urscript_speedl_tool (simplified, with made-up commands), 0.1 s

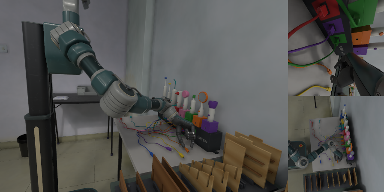R 225 323 599, 6 78 -62, 99 0 11, 13, tips 15 27 124, 16 67 126, 6 43 74, -10 40 66, -21 39 59. Base. Camera 355, 1 17 99, 100 -6 0

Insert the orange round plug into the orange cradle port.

speedl(in_tool([0.014, 0.001, 0.028, -0.13, 0.02, -0.04]), a=5)
rq_move(222)
set_thumb([0.000, 0.000, 0.000])
set_index([0.000, 0.000, 0.000])
set_middle([0.000, 0.000, 0.000])
set_ring([0.000, 0.000, 0.000])
set_little([0.000, 0.000, 0.000])
set_base([0.000, 0.000, 0.00])
